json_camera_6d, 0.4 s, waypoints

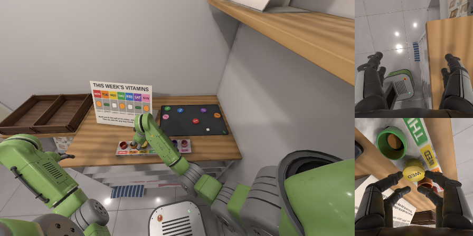R -219 142 711, -32 48 82, -47 67 -58, 42, tips 18 -29 146, 18 29 147, -18 15 143, -18 -15 143. L -560 249 553, -28 60 75, 10 -75 65, 126, tips 18 74 147, 18 -74 147, -18 -74 147, -18 74 147. Base. Camera 696, 0 -65 -76
{"right": {"position": [-0.219, 0.142, 0.711], "rotation": [0.822, 0.569, -0.011, -0.471, 0.668, -0.576], "gripper": 0.042, "thumb": [0.018, -0.029, 0.146], "index": [0.018, 0.029, 0.147], "middle": [-0.018, 0.015, 0.143], "ring": [-0.018, -0.015, 0.143]}, "left": {"position": [-0.560, 0.249, 0.553], "rotation": [-0.955, -0.254, -0.150, 0.100, -0.755, 0.648], "gripper": 0.126, "thumb": [0.018, 0.074, 0.147], "index": [0.018, -0.074, 0.147], "middle": [-0.018, -0.074, 0.147], "ring": [-0.018, 0.074, 0.147]}, "base": [0.000, 0.000, 0.000]}

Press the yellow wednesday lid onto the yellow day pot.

{"right": {"position": [-0.219, 0.142, 0.712], "rotation": [0.817, 0.577, -0.016, -0.481, 0.665, -0.572], "gripper": 0.048, "thumb": [0.018, -0.032, 0.147], "index": [0.018, 0.033, 0.147], "middle": [-0.018, 0.017, 0.143], "ring": [-0.018, -0.018, 0.143]}, "left": {"position": [-0.560, 0.250, 0.553], "rotation": [-0.955, -0.260, -0.145, 0.108, -0.756, 0.645], "gripper": 0.126, "thumb": [0.018, 0.074, 0.147], "index": [0.018, -0.074, 0.147], "middle": [-0.018, -0.074, 0.147], "ring": [-0.018, 0.074, 0.147]}, "base": [0.000, 0.000, 0.000]}
